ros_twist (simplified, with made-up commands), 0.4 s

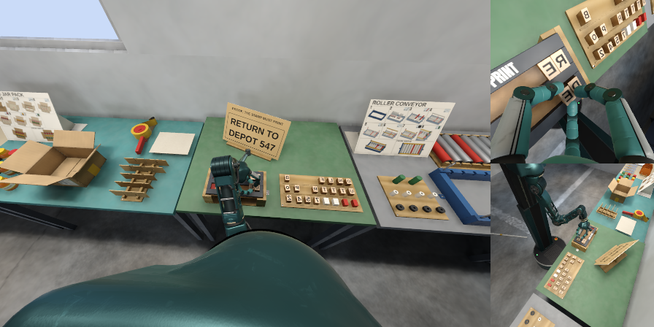R 438 83 933, 11 -53 -84, -76 -59 27, 24, tips 0 -24 152, 11 6 148, -20 12 152. Base. Camera 101 20 1554, 57 16 -81, 27 -96 0

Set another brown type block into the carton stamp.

twist: {linear: {x: 0.002, y: -0.007, z: -0.009}, angular: {x: 0.00, y: 0.00, z: 0.00}}
gripper: {position: 0.009}
thumb: {thumb_x: 0.000, thumb_y: 0.000, thumb_z: 0.000}
index: {index_x: 0.000, index_y: 0.000, index_z: 0.000}
middle: {middle_x: 0.000, middle_y: 0.000, middle_z: 0.000}
cmd_vel: {linear: {x: 0.000, y: 0.000}, angular: {z: 0.000}}
